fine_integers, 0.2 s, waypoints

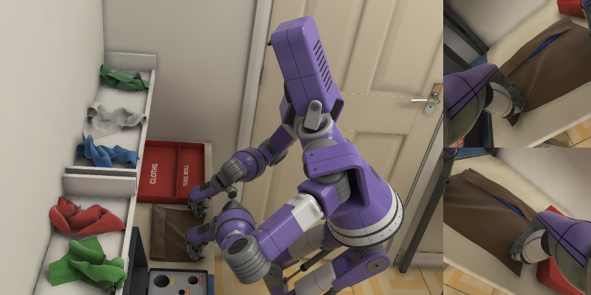R 412 -76 17, 0 0 -100, 100 1 0, 0, tips 13 44 124, 20 51 126, 4 49 125, -13 47 122. L 414 98 16, 0 0 -100, -100 -1 0, 0, tips 15 -45 123, 21 -52 126, 5 -47 125, -12 -47 122. Base. Camera 472 1266 1305, -7 -80 -59, -100 1 9
41209,-7614,1696,-22144,-22272,-10,0,1322,4420,12424,1994,5081,12558,392,4947,12500,-1271,4664,12180,41430,9817,1636,22334,-22066,51,0,1496,-4490,12341,2130,-5188,12586,460,-4664,12460,-1231,-4734,12156,0,0,0

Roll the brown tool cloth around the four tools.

41377,-7558,2620,-22143,-22272,-14,0,1718,6122,11763,1949,3861,12050,486,4496,12290,-1270,4657,12180,41629,9756,2580,22359,-22105,-54,0,1669,-5986,11691,2010,-4011,12139,481,-4314,12276,-1230,-4724,12156,1,11,1
